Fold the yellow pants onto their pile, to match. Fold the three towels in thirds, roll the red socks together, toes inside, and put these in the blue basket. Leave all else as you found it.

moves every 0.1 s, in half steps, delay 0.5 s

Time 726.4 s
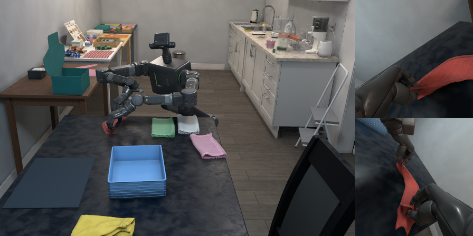C522 R411709786490599486441483421014t515532624i521561625m504561625r487561621l472562609e371664864 L409709730477597492592524531006t515462623i521442625m504441625r488442621l472439609e521664745

Rt500498500i500502500m500502500r500502500l500502500 Lt500502500i500498500m500497500r500498500l500498500
R501496504t500496500i500503500m500503500r500504500l500504500 L500496502t500503500i500497500m500497500r500497500l500497500
Ri500503500m500503500
hold
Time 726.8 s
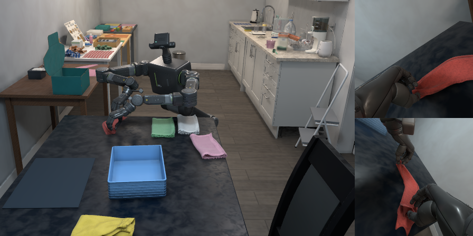C522 R411709786490599486441483421018t515531624i521563625m504564625r487564621l472566610e371664864 L409709730477597492592524531016t515469624i521438625m504438625r488437621l472435609e521664745

Rt500498500i500502500m500502500r500502500 Lt500503500i500498500m500498500r500498500l500498500
R502498502t500496500i500504500m500504500r500504500l500503500 L502496502t500503500i500497500m500497500r500497500l500497500
hold
Rm500502500
R502496502m500501500l500502500 L501494504
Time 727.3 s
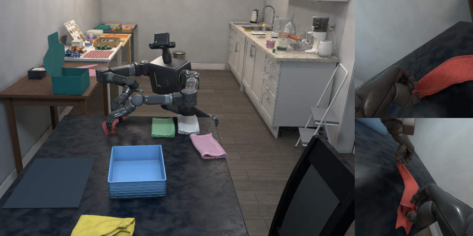C522 R411709786490599486441483421025t515527624i521567626m504567625r487567621l472570610e371664865 L409709730477597492592524531022t515471624i521435625m504434625r488434622l472432609e521664745

R503484507 L509480506
R507470509t500499500i500501500m500501500r500501500 L517462509
R508462511 L523452510
R510466514t500499500i500501500m500501500l500501500 L525452510
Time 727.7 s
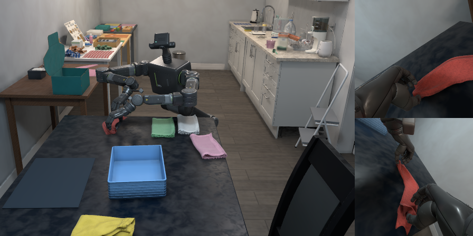C522 R411709786490599486441483421033t515523624i521571626m504571625r487572621l472573610e371664864 L409709730477597492592524531028t515474624i521432625m504432625r488431622l472429609e521664745

R506472511502500498500t500499500 L533456509500500498500
R505480509505500497500t500498500i500501500m500501500r500501500l500502500 L543456511501500494500
R507484509505500495500m500501500 L549456512501500492500
R507486509505500495500i500502500m500502500r500502500 L548454514503500494500e536472502
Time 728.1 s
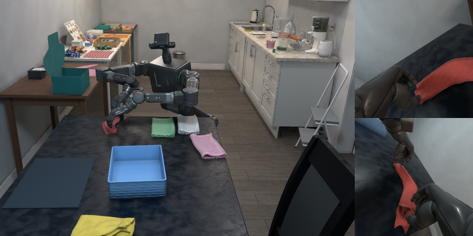C522 R412706787490598486441483421034t515522624i521572626m504572625r487572621l472574610e371663865 L411704731477597492592525531029t515475624i521431625m504431625r488431622l472429609e523662745

R506486511505500497500 L548456514503500494500
R505486509505500497500m500501500 L545460511501500494500
R505490507 L529474507501500494500
Re500490498 L512488504
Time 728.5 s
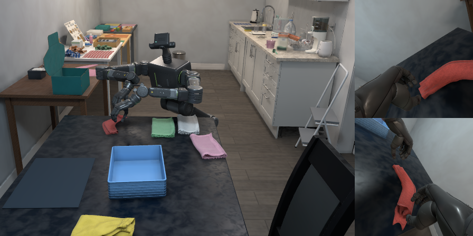C522 R413701789491599488441485421037t515521624i521573626m504573625r487573621l472576610e371660864 L419696732479597492592522531029t515475624i521431625m504431625r488431622l472429609e529658745

R500498502
hold
hold
hold
